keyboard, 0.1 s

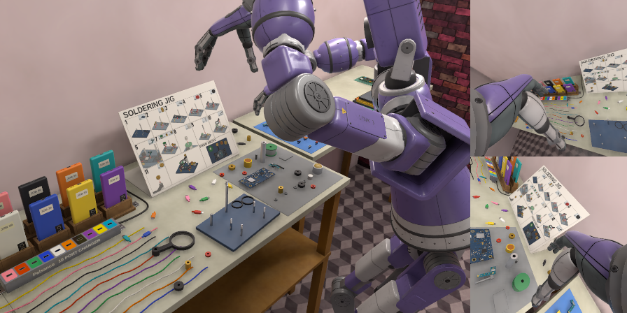R 157 705 1484, 0 100 0, -100 0 9, 96, tips 15 -11 123, 24 102 125, 6 105 125, -10 40 66. L -7 336 948, 0 100 0, 98 0 -19, 96, tips 15 12 123, 21 -106 124, 4 -106 125, -13 -107 122. Base. Camera 877, 1 52 85, 100 -3 0

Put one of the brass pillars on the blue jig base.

R> a4 f5 w5 x19 thumb 0 3 0 index 0 -3 0 middle 0 -3 0
